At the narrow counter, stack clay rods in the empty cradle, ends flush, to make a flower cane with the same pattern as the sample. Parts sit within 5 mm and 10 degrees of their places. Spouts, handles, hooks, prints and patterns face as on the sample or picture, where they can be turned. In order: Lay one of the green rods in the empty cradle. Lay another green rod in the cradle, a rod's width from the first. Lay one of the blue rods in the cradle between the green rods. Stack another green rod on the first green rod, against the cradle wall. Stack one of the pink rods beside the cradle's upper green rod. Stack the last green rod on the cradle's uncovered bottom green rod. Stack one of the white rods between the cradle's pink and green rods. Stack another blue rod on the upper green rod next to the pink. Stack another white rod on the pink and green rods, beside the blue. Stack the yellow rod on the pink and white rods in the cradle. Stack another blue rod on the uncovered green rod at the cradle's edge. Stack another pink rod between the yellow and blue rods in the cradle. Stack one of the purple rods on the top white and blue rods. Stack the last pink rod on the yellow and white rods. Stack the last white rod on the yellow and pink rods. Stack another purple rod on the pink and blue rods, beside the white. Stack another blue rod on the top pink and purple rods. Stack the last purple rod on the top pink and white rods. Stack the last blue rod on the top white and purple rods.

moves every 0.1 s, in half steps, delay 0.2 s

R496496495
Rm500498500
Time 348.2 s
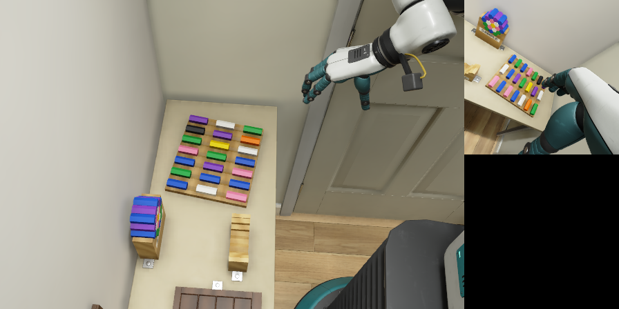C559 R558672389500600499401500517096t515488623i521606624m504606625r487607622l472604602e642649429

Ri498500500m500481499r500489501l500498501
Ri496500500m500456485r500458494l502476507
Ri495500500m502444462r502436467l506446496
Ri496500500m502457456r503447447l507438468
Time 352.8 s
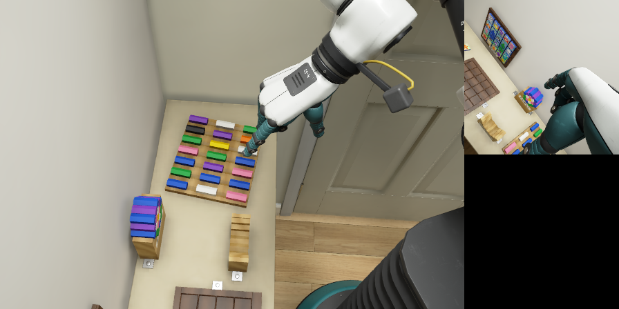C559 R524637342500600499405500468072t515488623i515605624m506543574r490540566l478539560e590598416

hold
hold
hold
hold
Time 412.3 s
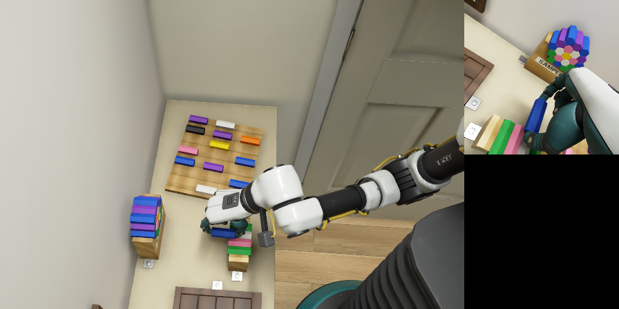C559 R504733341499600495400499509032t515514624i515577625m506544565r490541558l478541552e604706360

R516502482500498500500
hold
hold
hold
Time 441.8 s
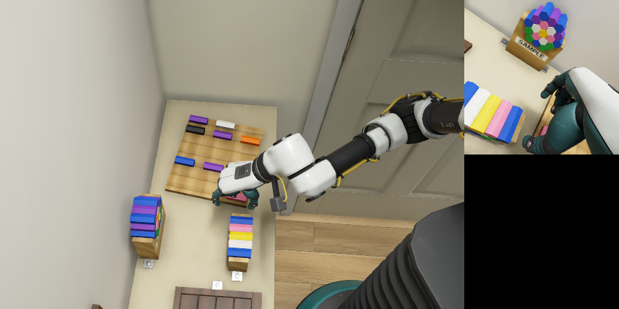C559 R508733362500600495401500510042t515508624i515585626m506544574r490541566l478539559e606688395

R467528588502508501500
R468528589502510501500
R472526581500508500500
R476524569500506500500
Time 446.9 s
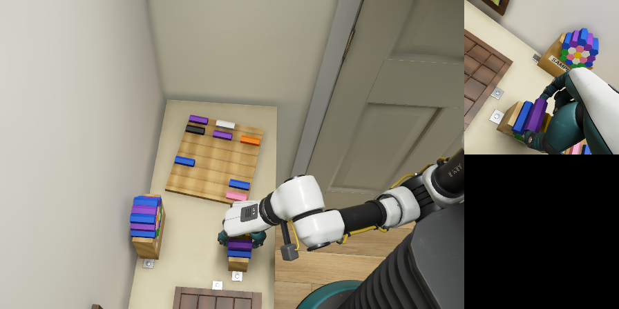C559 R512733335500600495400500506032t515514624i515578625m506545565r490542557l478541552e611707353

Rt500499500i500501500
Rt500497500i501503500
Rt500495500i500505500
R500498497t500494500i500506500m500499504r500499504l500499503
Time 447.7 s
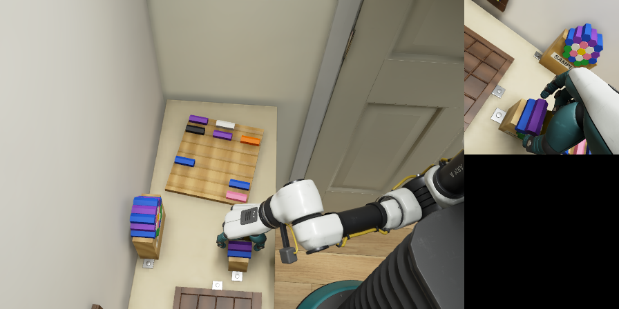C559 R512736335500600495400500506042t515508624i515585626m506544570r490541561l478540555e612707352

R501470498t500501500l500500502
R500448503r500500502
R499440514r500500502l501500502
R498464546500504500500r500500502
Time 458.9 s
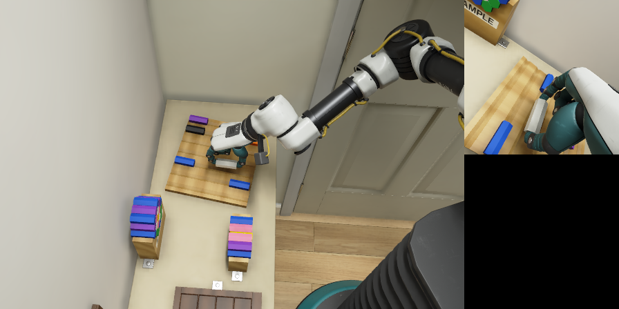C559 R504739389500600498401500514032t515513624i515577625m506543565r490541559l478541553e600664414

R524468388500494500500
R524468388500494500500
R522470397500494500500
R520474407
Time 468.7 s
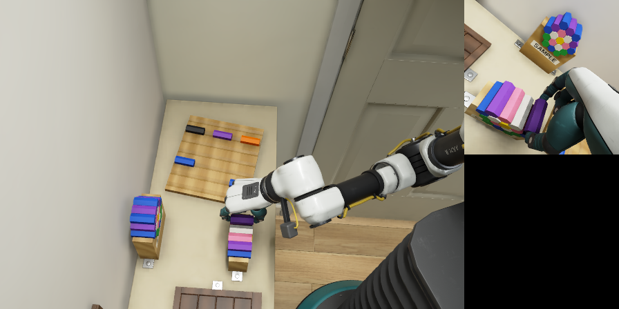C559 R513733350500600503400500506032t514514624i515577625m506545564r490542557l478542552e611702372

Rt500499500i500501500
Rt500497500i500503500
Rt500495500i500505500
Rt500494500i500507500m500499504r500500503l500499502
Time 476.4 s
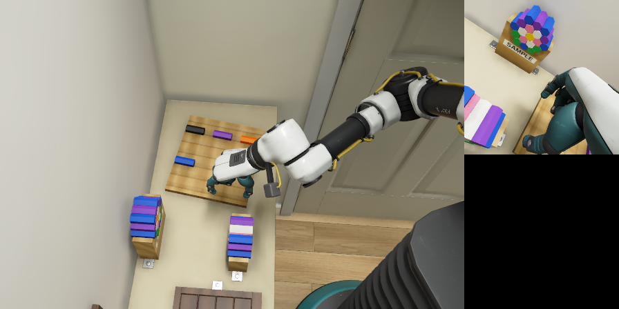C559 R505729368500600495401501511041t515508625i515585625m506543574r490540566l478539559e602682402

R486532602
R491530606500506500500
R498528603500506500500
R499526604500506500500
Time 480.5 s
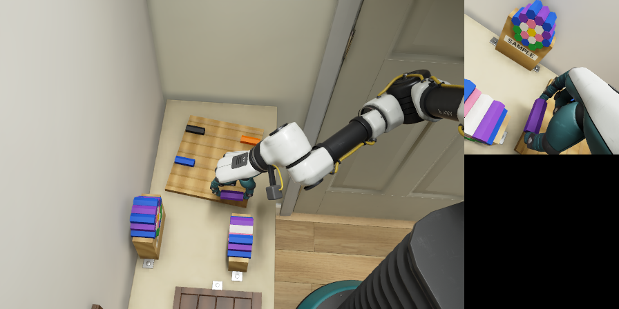C559 R507730363499600495400500510033t515513624i515577625m506545564r490542558l478541552e604683401

R519476424500496497500
R513488442500496497500
R508496466
hold
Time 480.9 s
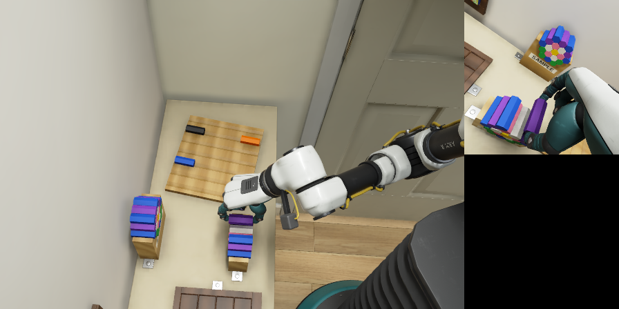C559 R512724346500600495400500507033t515513624i515577625m506545564r490542558l478541552e608700376

hold
hold
hold
R498518496
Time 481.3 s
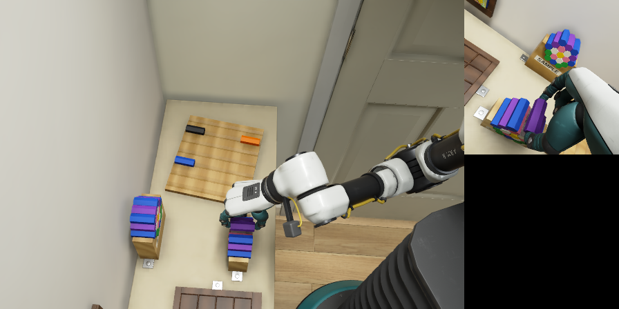C559 R513724343500600495400500506033t515513624i515577625m506545564r490542558l478541552e608703368

R498536496502502501500
R498536499t501508499
R500522500t501506500i500494500
R501512498t500502500i500498500
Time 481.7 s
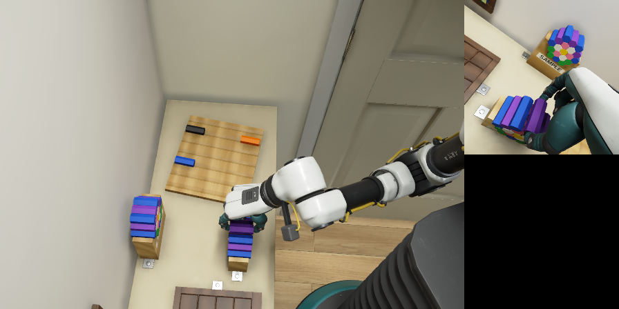C559 R512730343500600495400500507033t515513624i515576625m506545564r490542558l478541552e610704366

Rt500499500i500501500
Rt500497500i501503500
Rt500495500i500505500
Rt500494500i500508500m500499504r500500503l500499503
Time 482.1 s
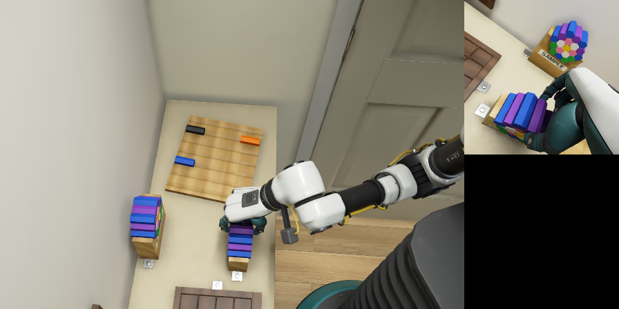C559 R512732343500600495400500507035t515511624i515578625m506545564r490542558l478541552e611704366

Rt500498500i500506500m500499507r500499504
Rm500499507
R498496499m500500506l500500502
R498484499r500500502
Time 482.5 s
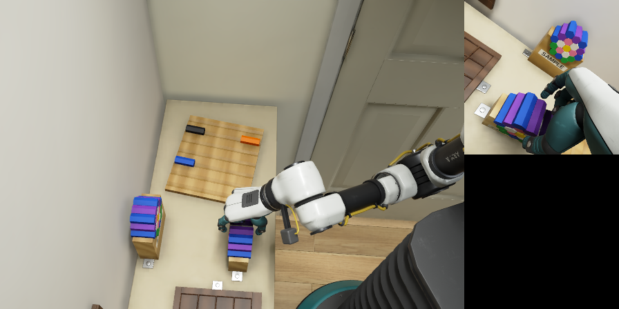C559 R512732343500600495400500507042t515507624i515585626m506543569r490541561l478540555e611704366

R498470499l500500502
R491454508r500500502
R479450524500502500500r500500502l500500502
R456470549500504500500
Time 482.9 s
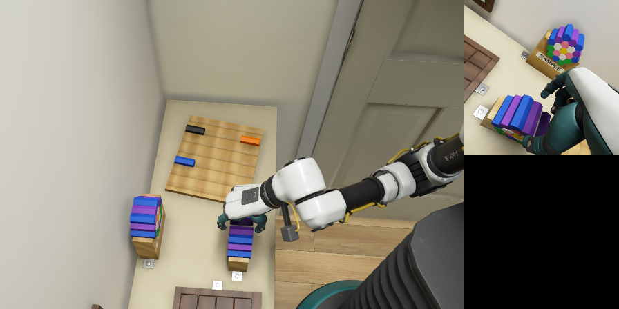C559 R512728344500600495400500507042t515508624i515585626m506543574r490541563l478540557e610704367

R440504570500506500500r500500502l501500502
R430524583498506499500
R430528583500506500500r500499501
R431530586499508502500l500499501
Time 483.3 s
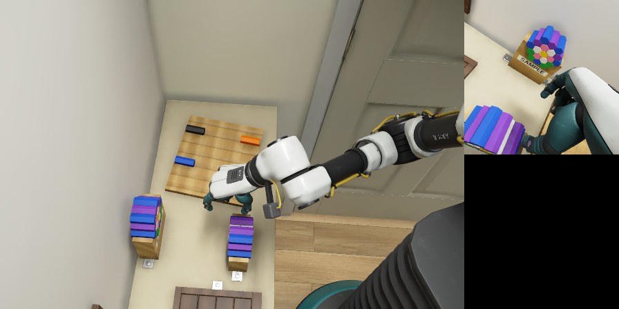C559 R503725355500600495400500510042t515508624i515585626m506543574r490541565l478540559e601697382

R435530584500508503500
R441532588502506501500
R449534592502506501500
R454538598502506501500
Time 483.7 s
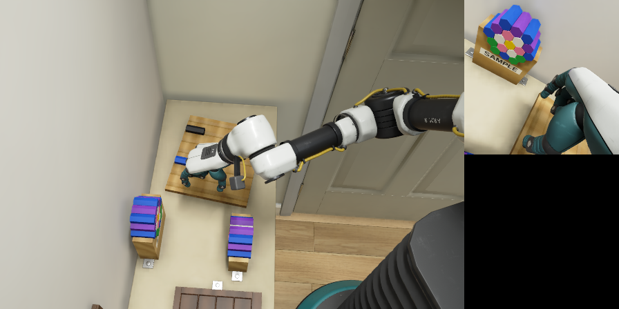C559 R489731373499600495401500515042t515508624i515585626m506543574r490540566l479539560e592688393

R460538597502508501500
R465536586502506501500
R469536574500506500500
R480536547
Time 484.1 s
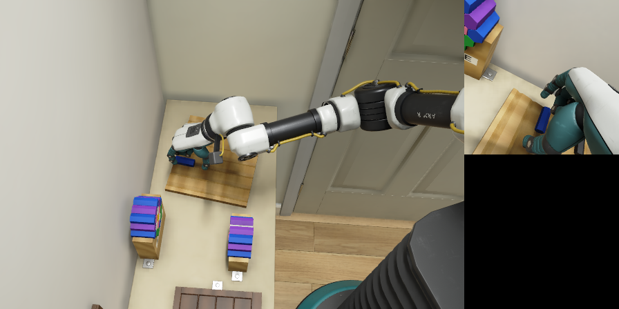C559 R479740395499600495402500520042t515508624i515585626m506543574r490540566l478539560e584683395

R491532526502502501500
R500520507
hold
R502498497
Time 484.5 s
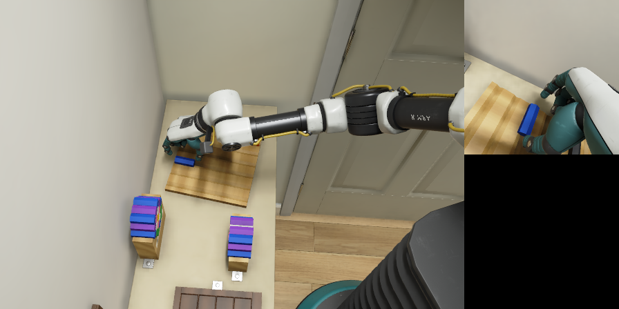C559 R476747402499600495402500521042t515508624i515585626m506543574r490540566l478539560e579684392

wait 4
R501496498
hold
hold
R503512500
R504528498t500505500i500495500
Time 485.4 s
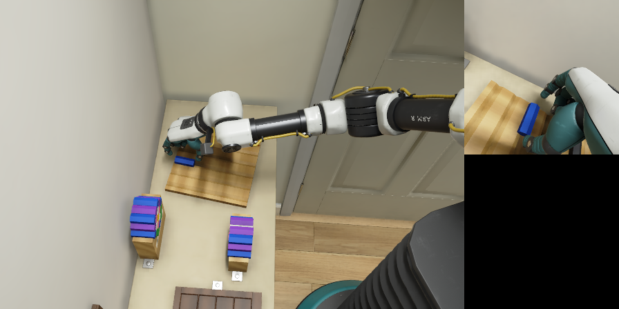C559 R476747402499600495402500521042t515508624i515585626m506543574r490540566l478539560e579685391

R502532497
R500522497
R501512498t500504500i500495500
Ri500495500
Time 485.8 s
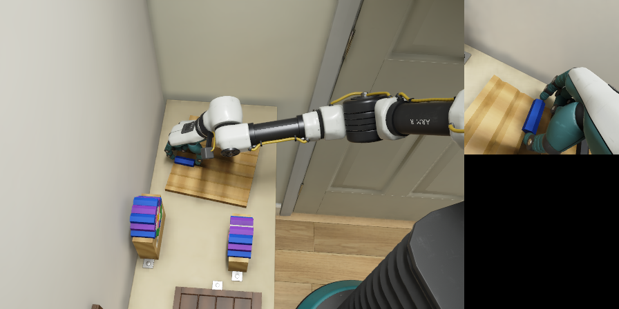C559 R476753402499600495402500521035t515512624i515581626m506543574r490540566l478539560e578687387

Rt500503500i500495500
Rt500502500i500498500
R501486498t500506499i500494499m500500498r500501498l501501498
R502472497t500507499m500500497r500500497
R510454487500498500500t500508499i500492499m500500497l501500497
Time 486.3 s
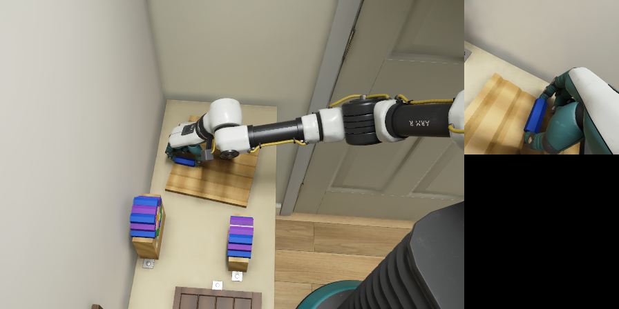C559 R476754402499600495402500521033t515513624i515579626m506543574r490540566l479539560e578687387

R522444471i501492499m500500497r500500497l500500497
R537444448500496500500m500500497r500500497
R548452429500494500500m500500497l500500498
R557458418500492500500m500500497r499500497l500501498
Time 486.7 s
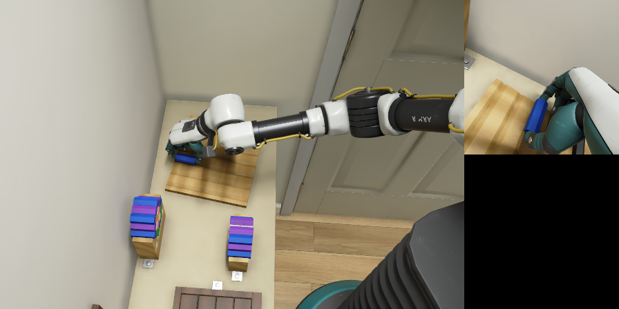C559 R478745399499600495402500520032t515514624i515578625m506544570r491540562l479539556e584684394

R558462416498492499500
R558464416498492499500m500500497r500501498l500501498
R556464415498494499500
R555464416498494499500
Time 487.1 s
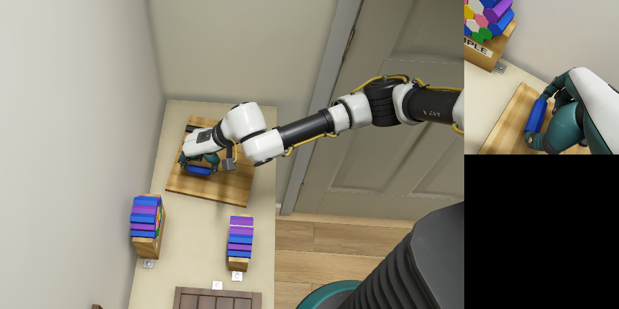C559 R488738385499600495401499516032t515514624i515578625m506544567r490540559l479540554e592683399

R556464415500492500500m500501499r499501499l500501499
R556464415500492500500
R555464416498494499500
R550468423498494499500
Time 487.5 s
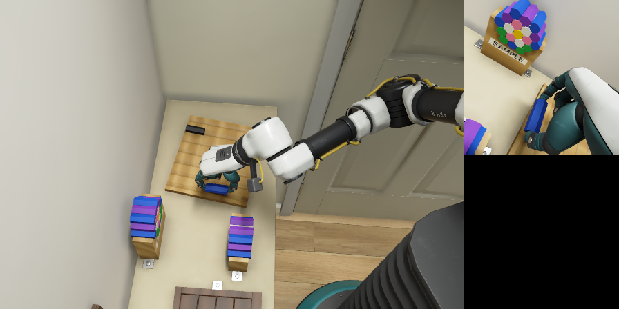C559 R501730366499600495401499511032t515514624i515578625m506544564r490541558l478541553e601687396

R544472431501494498500
R532484447501496498500
R522492461500496500500
R510498480
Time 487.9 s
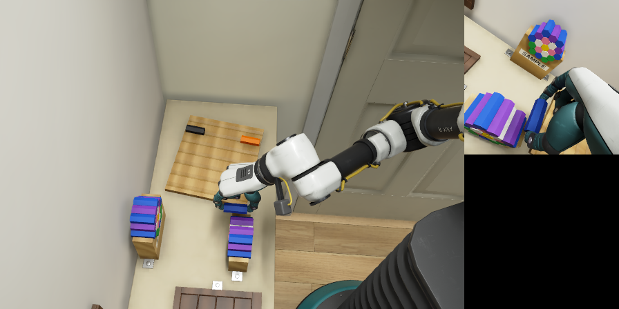C559 R510725353499600495400499507032t515514624i515578625m506545564r490542558l478541552e606694387

hold
R500500497500500497500
hold
R500498497
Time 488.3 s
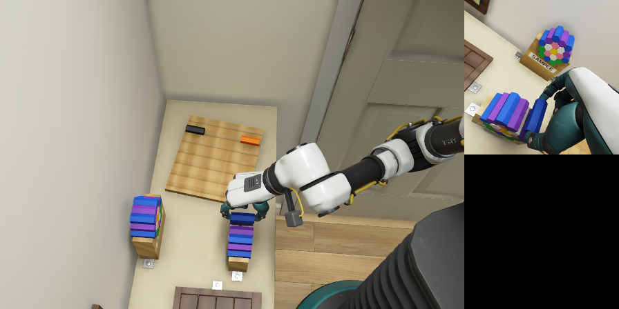C559 R513724348499600495400499506032t515514624i515578625m506545564r490542558l478541552e609699379

hold
hold
hold
hold
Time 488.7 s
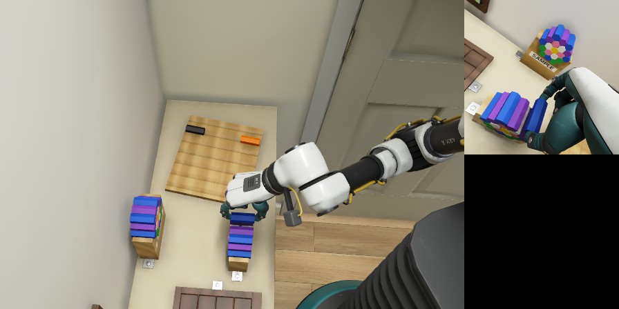C559 R513724348500600495400500506032t515514624i515578625m506545564r490542558l478541552e608699379

hold
R498498496
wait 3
R500518497
R498534499
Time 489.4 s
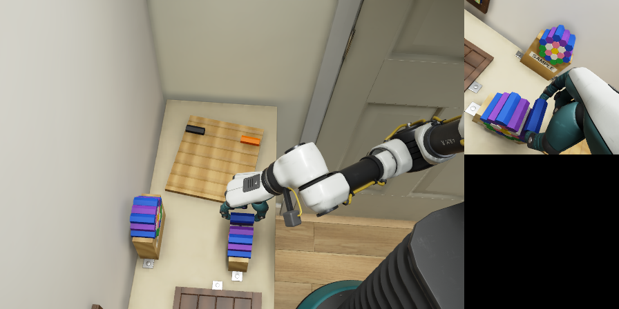C559 R513724348500600495400500506032t515514624i515578625m506545564r490542558l478541552e608699379

R501536498
R500522497t500506500i500494500r500501500
R500510497t500502500i500498500r500501500
R500504497t500499500i500501500r500499500
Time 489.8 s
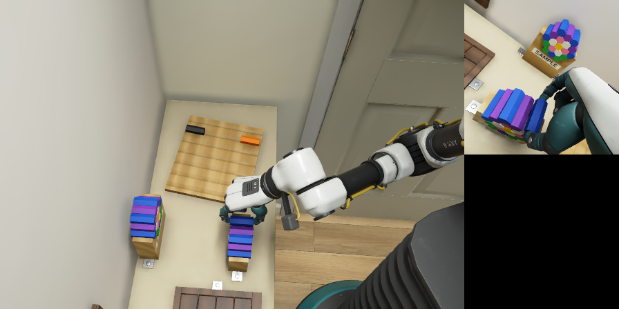C559 R513730348500600495400501506032t515514624i515578625m506545564r490542558l478541552e610700377

Rt500497500i500503500r500499500
Rt500495500i500505500
Rt500494500i500507500m500499504r500500503l500499502
Rt500497500i500505500m500500506r500500504l501498505
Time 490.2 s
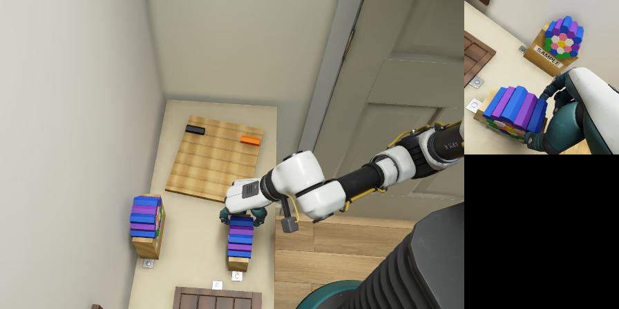C559 R513732348500600495400500506035t515512624i515580625m506545564r490541558l478541552e611700376

Ri500502500m500500506r500499503
R498496499m500500506r500500502l500500503
R500486497r500500502l500500502
R501470496m500499503r500500502l500500502
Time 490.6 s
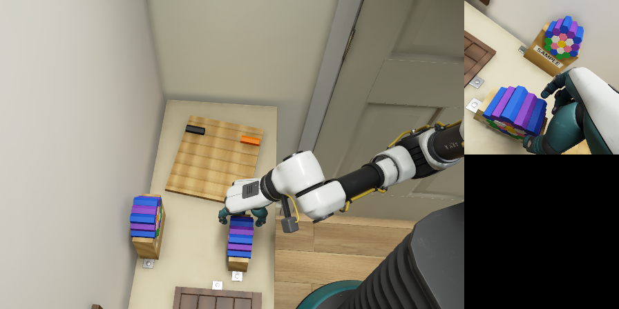C559 R513732348500600495400500506042t515508624i515586625m506544570r490541561l479540557e611700376

R506452492r500500502l501499502
R514438485t500494500i500506500m500500501r500500502
R528436473t500483500i500515500r500500502
R540444463t500481499i500517499
